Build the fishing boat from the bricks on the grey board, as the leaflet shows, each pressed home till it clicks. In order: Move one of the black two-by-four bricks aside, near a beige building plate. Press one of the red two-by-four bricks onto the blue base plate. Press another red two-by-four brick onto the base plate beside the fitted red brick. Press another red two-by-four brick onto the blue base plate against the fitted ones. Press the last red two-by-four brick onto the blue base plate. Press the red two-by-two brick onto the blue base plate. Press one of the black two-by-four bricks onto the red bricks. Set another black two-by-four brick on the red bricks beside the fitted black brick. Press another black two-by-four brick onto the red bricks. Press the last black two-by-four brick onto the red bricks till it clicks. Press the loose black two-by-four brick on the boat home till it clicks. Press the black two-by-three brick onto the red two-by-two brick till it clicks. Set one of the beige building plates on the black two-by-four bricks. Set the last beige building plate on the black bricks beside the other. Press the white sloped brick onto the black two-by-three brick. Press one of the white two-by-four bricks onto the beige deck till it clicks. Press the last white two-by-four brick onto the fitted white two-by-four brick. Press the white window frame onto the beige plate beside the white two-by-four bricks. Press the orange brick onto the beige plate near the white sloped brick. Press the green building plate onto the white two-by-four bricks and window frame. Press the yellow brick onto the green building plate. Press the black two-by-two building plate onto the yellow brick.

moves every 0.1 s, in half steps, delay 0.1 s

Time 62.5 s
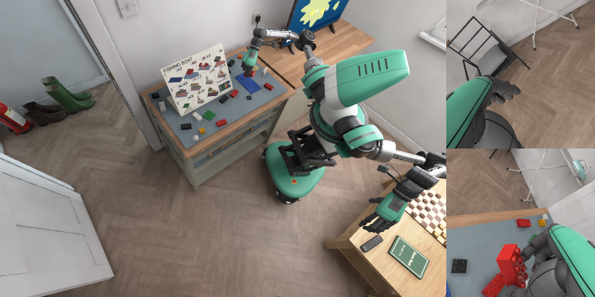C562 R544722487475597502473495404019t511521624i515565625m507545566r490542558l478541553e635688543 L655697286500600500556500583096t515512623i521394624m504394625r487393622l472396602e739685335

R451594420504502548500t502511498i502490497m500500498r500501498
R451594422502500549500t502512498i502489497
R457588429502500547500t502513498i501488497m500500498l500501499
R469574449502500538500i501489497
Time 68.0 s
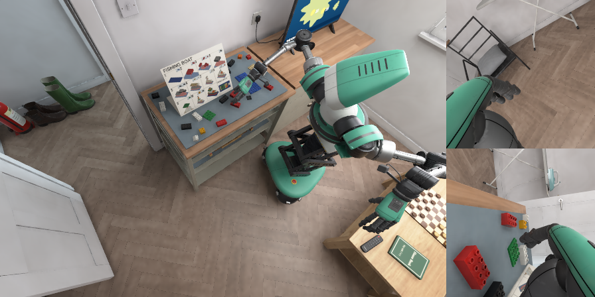C562 R532740469439579502479486403094t515493624i523601625m506602625r490540566l479539559e631690542 L655697286500600500556500583096t515512623i521394624m504394625r487393622l472396602e739686335

R526492505501456477500t500506500i500495500m500495500
R535492501504440471500t500503500
R543492499510428467500t500507501i500496500m500498500r500500499l500500499
R547494498515422464500t500501500i500498500r499500500l500499500
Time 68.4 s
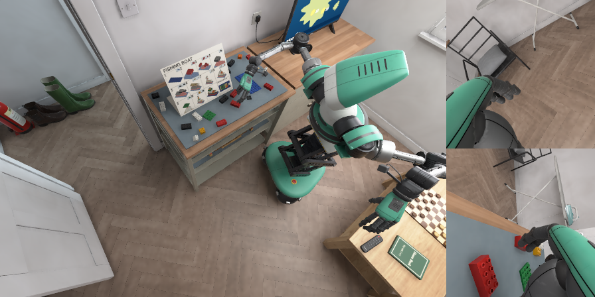C562 R540738469458589484518491402081t515500624i523595625m506597625r490540566l479539559e625696542 L655697286500600500556500583096t515512623i521394624m504394625r487393622l472396602e739686335

R549496498521418465500t500499500
R548498496526418468500r500500501l500500501
R548500496529422472500e411534453
R546500495532428477500
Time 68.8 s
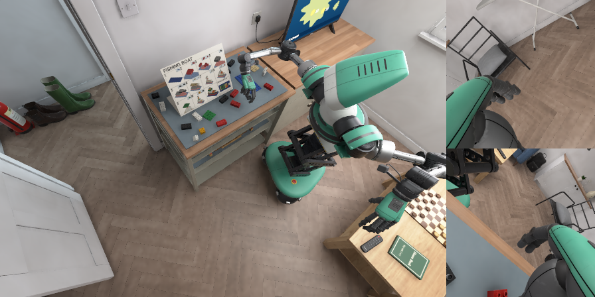C562 R553738469492599486574496433080t515500624i523594625m506594625r490540566l478539560e606705534 L654697286500600500556500583096t515512623i521394624m504394625r487393622l472396602e739686335

R538500496530440486500
R530502498525454491500
R518500498515472495500
hold
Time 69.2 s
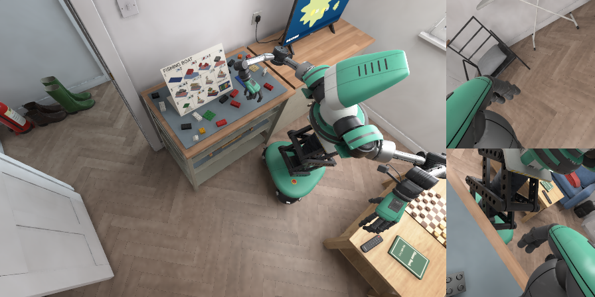C562 R559738468500600499590500457080t515500624i523594625m506594625r490540566l478539560e597707527 L655697286500600500556500583096t515512623i521394624m504394625r487393622l472396602e739686335

hold
R500500502502500500500
hold
R498492498
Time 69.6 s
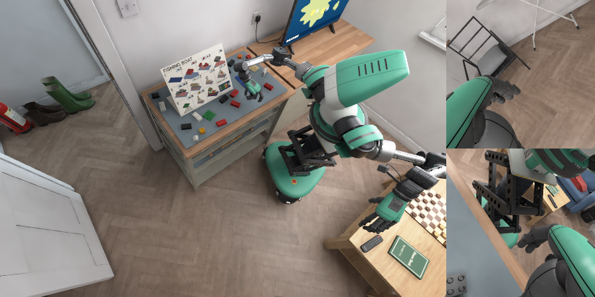C562 R559738469500600500590500457080t515500624i523594625m506594625r490540566l478539560e597708527 L655697286500600500556500583096t515512623i521394624m504394625r487393622l472396602e739686335

R485470499
R475448499e481466486
R467436499e478436482
R465430497498500500500e482420481
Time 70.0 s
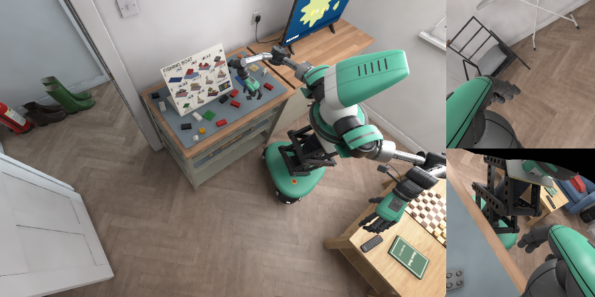C562 R554729468500600500590500457080t515500624i523594625m506594625r490540566l478539560e593701524 L655697286500600500556500583096t515512623i521394624m504394625r487393622l472396602e740685335

R461440498e483424477
R445480501e475452466
R431526502e467484460
R434572499e468506462
